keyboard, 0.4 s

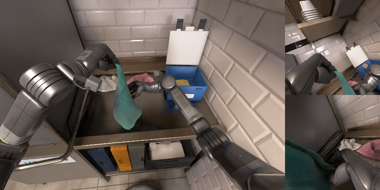R -79 465 446, -77 42 -48, -53 0 85, 32, tips 15 24 124, 21 70 125, 4 70 125, -12 71 121, -27 73 109. L -97 239 388, 39 70 60, -17 70 -70, 0, tips 13 -41 124, 22 -51 126, 2 -48 125, -12 -47 122, -27 -49 109. Base. Head -6 46. Camera 1476, 0 72 70, 100 0 0

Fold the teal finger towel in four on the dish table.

R> a1 f1
